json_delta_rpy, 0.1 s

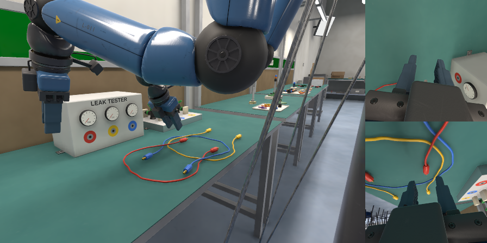R 439 -48 887, 5 -55 -83, 100 5 3, 34. L 461 334 970, 33 5 -94, 92 -22 32, 34. Base. Camera -31 474 1078, 61 -75 -25, -77 -63 -1

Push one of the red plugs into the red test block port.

{"right": {"position": {"x": -1.6, "y": -1.6, "z": -3.6}, "rotation": {"roll": -1.1, "pitch": 0.5, "yaw": -1.7}}, "left": {"position": {"x": -0.8, "y": 0.0, "z": -1.0}, "rotation": {"roll": 1.4, "pitch": -0.5, "yaw": -3.6}}}
